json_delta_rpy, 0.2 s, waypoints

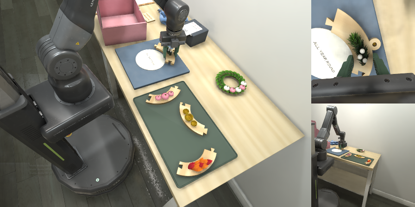R 522 -94 40, 0 0 -100, 87 -49 0, 45. Base. Camera -19 -568 665, 40 39 -83, 77 -64 6

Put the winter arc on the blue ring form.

{"arm": {"position": {"x": 0.0, "y": 0.2, "z": -7.7}, "grip": 0.32}, "base": {"forward": 0.0, "left": -0.2, "turn_left": 0.0}}
